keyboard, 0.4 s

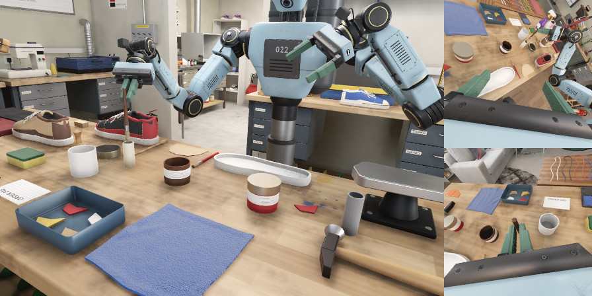R -267 152 837, -5 60 -80, -100 0 7, 8. L 212 50 819, -81 59 1, -28 -39 87, 110. Camera 359, 1 33 94, 100 -3 0

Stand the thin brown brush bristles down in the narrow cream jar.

R> f30 x8
